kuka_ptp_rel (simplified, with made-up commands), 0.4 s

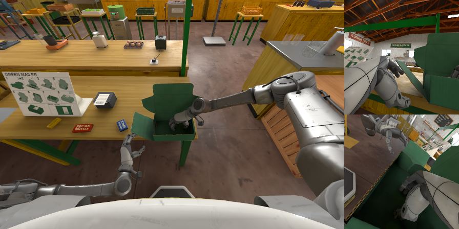R joints 73 44 -109 89 -51 20 115, 525 -44 818, 0 0 -100, 3 100 0, 51, tips 13 16 134, 25 84 135, 7 84 135, -12 85 131. L joints 10 52 -84 110 -76 -81 161, 419 189 845, 79 -39 -48, -62 -53 -58, 69, tips 12 -9 134, 25 -93 136, 7 -94 135, -11 -94 132. Torso joints 772. Base. Head 0 52. Camera 127 1 1464, 62 0 -78, 0 -100 0

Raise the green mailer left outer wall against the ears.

R: PTP_REL {A1 -0.01, A2 -0.02, A3 0.02, A4 -0.05, A5 0.01, A6 0.04, A7 -0.01}
R: GRIP(51.2)
R: SET_thumb({thumb_x -0.3, thumb_y 1.0, thumb_z -0.3})
R: SET_middle({middle_x 0.0, middle_y 1.5, middle_z 0.4})
L: PTP_REL {A1 3.74, A2 0.19, A3 -1.91, A4 13.10, A5 10.92, A6 2.43, A7 -18.72}
L: GRIP(69.0)
